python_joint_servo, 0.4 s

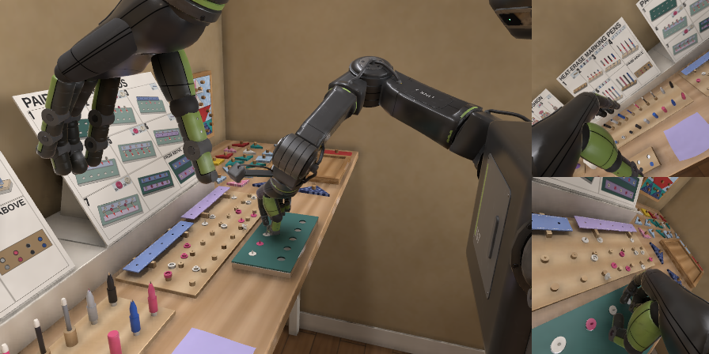R joints 112 31 -117 112 -106 94 -47, 470 -181 26, 0 0 -100, 59 -81 0, 7, tips 17 31 106, 18 63 107, 7 44 70, -10 42 62, -21 39 56. L joints -4 134 34 102 119 -70 34, 424 285 327, 0 0 -100, -100 0 0, 96, tips 15 12 123, 21 -106 124, 4 -106 125, -13 -107 122, -28 -104 102. Torso joints 328. Base. Camera 214 566 435, 31 -89 -34, -94 -33 0
right.servo_j([1.955, 0.535, -2.050, 1.962, -1.844, 1.635, -0.813])
right.gripper.move(0.007)
right.move_thumb(0.017, 0.031, 0.106)
right.move_index(0.018, 0.063, 0.107)
right.move_middle(0.007, 0.044, 0.070)
right.move_ring(-0.010, 0.042, 0.062)
right.move_little(-0.021, 0.039, 0.056)
left.servo_j([-0.064, 2.331, 0.588, 1.784, 2.084, -1.221, 0.595])
left.gripper.move(0.096)
left.move_thumb(0.015, 0.012, 0.123)
left.move_index(0.021, -0.106, 0.124)
left.move_middle(0.004, -0.106, 0.125)
left.move_ring(-0.013, -0.107, 0.122)
left.move_little(-0.028, -0.104, 0.102)
torso.move(0.328)
base.move(0.000, 0.000, 0.000)

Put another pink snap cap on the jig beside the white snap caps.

right.servo_j([1.958, 0.535, -2.047, 1.959, -1.839, 1.638, -0.819])
right.move_index(0.017, 0.063, 0.107)
right.move_middle(0.006, 0.043, 0.074)
right.move_ring(-0.010, 0.042, 0.065)
right.move_little(-0.021, 0.039, 0.059)
